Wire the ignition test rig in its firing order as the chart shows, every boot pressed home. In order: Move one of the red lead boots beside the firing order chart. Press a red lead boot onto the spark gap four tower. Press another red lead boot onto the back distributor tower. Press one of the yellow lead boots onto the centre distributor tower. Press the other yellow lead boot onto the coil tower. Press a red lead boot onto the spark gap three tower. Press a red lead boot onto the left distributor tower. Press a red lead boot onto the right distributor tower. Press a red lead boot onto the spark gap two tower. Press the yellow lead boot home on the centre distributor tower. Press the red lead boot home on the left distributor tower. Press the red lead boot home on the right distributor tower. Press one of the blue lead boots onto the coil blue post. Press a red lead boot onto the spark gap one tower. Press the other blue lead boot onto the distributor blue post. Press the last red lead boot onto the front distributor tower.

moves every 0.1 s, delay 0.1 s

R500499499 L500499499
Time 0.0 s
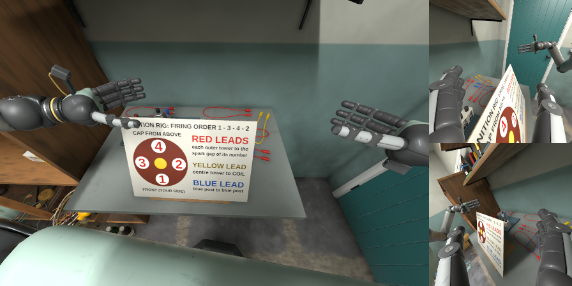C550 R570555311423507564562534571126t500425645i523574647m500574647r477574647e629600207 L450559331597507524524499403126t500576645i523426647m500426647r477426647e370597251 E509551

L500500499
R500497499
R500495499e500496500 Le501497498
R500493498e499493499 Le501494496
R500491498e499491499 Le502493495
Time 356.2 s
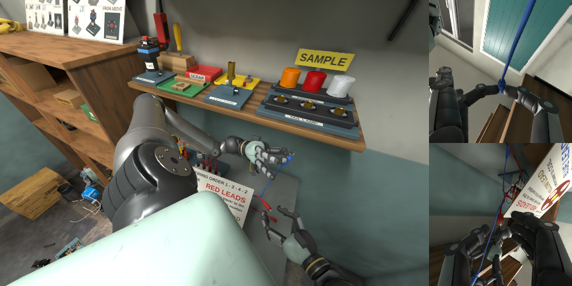C542 R553635306469529590411525462036t500473645i523527646m500527646r477527646e554637173 L556585325562461432578523558006t500514630i523411640m500491631r477422645e446566363 E561543

R495504513
R497502508t500502500i500499500m500499500r500499500
R497501503t500505499i500498500m500498500r500498500
Rt500501500 Lt500481486m500525481
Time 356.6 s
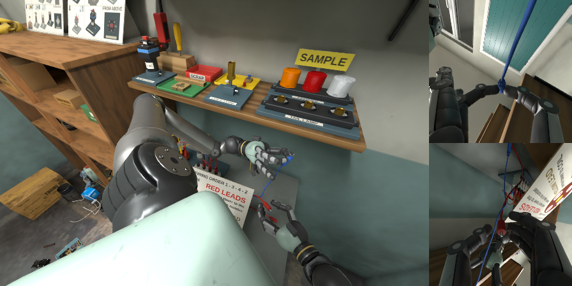C542 R551637312469530590411525462029t500476645i523523646m500523646r477523646e554638177 L556585325562461432578523558006t500514630i523411640m500491631r477422645e446566363 E561543

Rt500504499
R500498498t500501500
Rt500504500i500496500m500496500r500496500
Ri500496500m500496500r500496500
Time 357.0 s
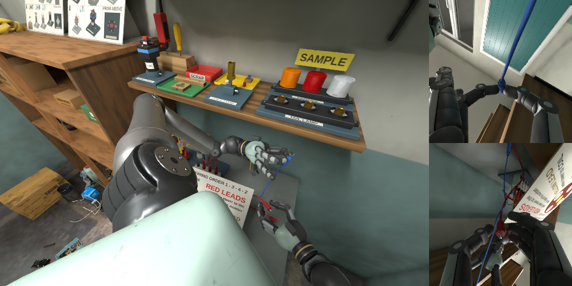C542 R551637312469530591411525462024t500480644i523521646m500521646r477521646e554638177 L556585325562461432578523558006t500514630i523411640m500491631r477422645e446566363 E561543

Rt500504500i500496500m500496500r500496500
Rt500504500i500496500m500496500r500496500
Rt500504500i500496500m500496500r500496500
Rt500504500i500496500m500496500r500496500
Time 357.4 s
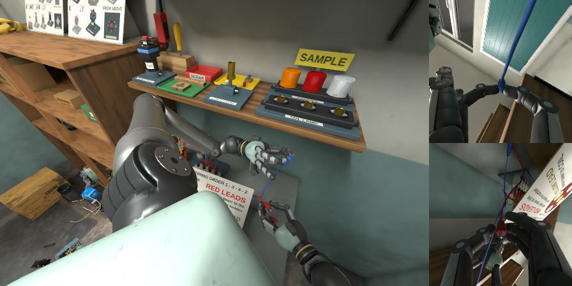C542 R551637312469530591411525462015t500484645i523516646m500516646r477516646e554638177 L556585325562461432578523558006t500514630i523411640m500491631r477422645e446566363 E561543

Rt500504500i500496500m500496500r500496500
Rt500499500i500496500m500501500r500496500
Ri500496500r500496500
Ri500495500r500495500
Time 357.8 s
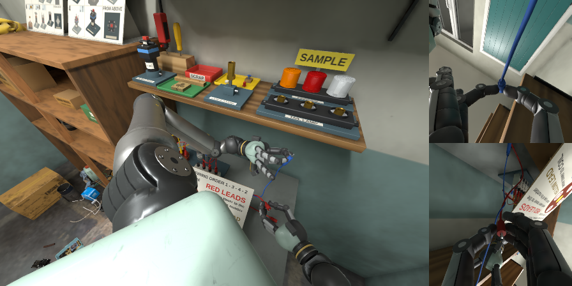C542 R551637312469530591411525462014t500484645i523512646m500516647r477512646e554638177 L556585325562461432578523558006t500514630i523411640m500491631r477422645e446566363 E561543

Ri500495500m500499500r500495500
Ri500495500r500495500
Ri500495500r500495500
Rt500504499i500499499m500498499r500499499
